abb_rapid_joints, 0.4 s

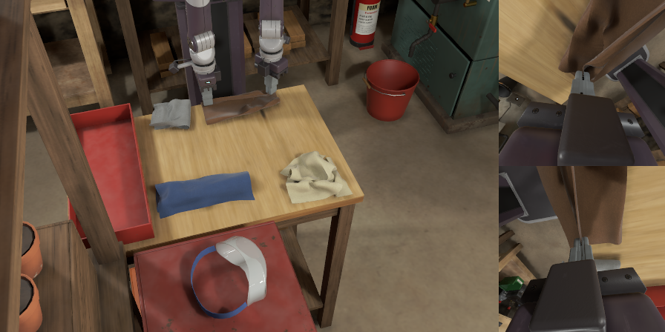R joints -16 54 22 106 -1 -2 -74, 359 -105 834, -1 0 -100, 100 1 -1, 2. L joints -17 40 48 89 -1 3 -39, 360 100 835, 0 0 -100, -84 -55 0, 2. Torso joints 811. Base. Camera 1597 -250 1874, -66 14 -74, 24 97 -3
T_ROB_R: MoveAbsJ [-15.8,54.2,22.5,106.3,-1.2,-2.3,-73.9], vmax, fine, tool0;
T_ROB_R: g_MoveTo 2.5;
T_ROB_L: MoveAbsJ [-16.6,40.1,47.6,89.2,-1.5,3.1,-38.9], vmax, fine, tool0;
T_ROB_L: g_MoveTo 2.0;
Set_torso [811.0];
Set_base [0.0,0.0,0.0];

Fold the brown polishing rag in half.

T_ROB_R: MoveAbsJ [-15.9,56.0,22.8,104.9,2.5,-3.1,-77.5], vmax, fine, tool0;
T_ROB_R: g_MoveTo 1.2;
T_ROB_L: MoveAbsJ [-16.4,42.3,47.5,87.9,-1.0,2.3,-40.5], vmax, fine, tool0;
T_ROB_L: g_MoveTo 2.1;
Set_base [0.1,-0.1,0.0];
